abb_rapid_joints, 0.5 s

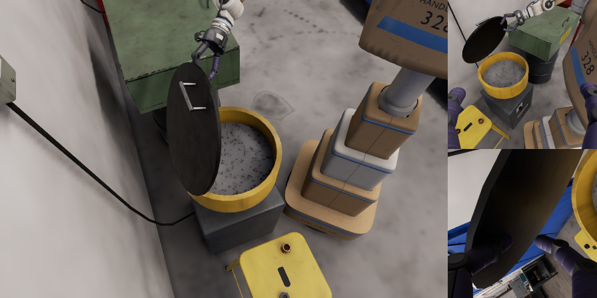R joints 93 122 -125 110 4 7 -85, 324 -607 1166, 91 -3 -41, -37 38 -85, 25, tips 0 -19 145, 0 22 146. L joints 140 49 -116 116 -11 47 -160, 298 67 1455, -12 -85 -52, -99 12 4, 126, tips 0 75 146, 0 -74 147. Torso joints 709. Camera 835 -267 1797, -43 -24 -87, -41 91 -5
T_ROB_R: MoveAbsJ [92.8,122.3,-125.3,110.1,4.2,7.0,-85.4], vmax, fine, tool0;
T_ROB_R: g_MoveTo 24.6;
T_ROB_R: Set_thumb [0.0,-19.0,145.4];
T_ROB_R: Set_index [0.0,22.3,146.3];
T_ROB_L: MoveAbsJ [139.8,49.1,-116.1,116.3,-10.6,46.7,-160.1], vmax, fine, tool0;
T_ROB_L: g_MoveTo 126.1;
T_ROB_L: Set_thumb [0.0,74.6,146.0];
T_ROB_L: Set_index [0.0,-74.1,146.5];
Set_torso [709.4];

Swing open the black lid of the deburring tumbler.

T_ROB_R: MoveAbsJ [93.9,107.9,-112.8,97.0,-7.3,-0.1,-76.3], vmax, fine, tool0;
T_ROB_R: g_MoveTo 35.6;
T_ROB_R: Set_thumb [0.0,-30.5,147.7];
T_ROB_R: Set_index [0.0,23.0,146.4];
T_ROB_L: MoveAbsJ [139.9,49.0,-116.0,116.1,-10.6,46.9,-159.9], vmax, fine, tool0;
Set_torso [708.2];
